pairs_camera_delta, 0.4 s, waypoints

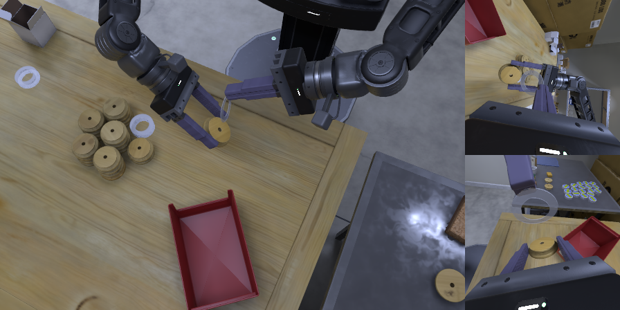R -35 -56 814, 65 58 49, -26 77 -58, 68. L 2 -117 710, -89 4 46, -38 -63 -68, 0. Camera 959, -2 -37 -93

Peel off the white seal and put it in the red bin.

R: position x=+0 y=+0 z=+0 rotation rx=-0.1 ry=+0.0 rz=+0.1 grip=-10 | L: position x=+0 y=+0 z=+0 rotation rx=+0.0 ry=-0.1 rz=+0.0 grip=+1
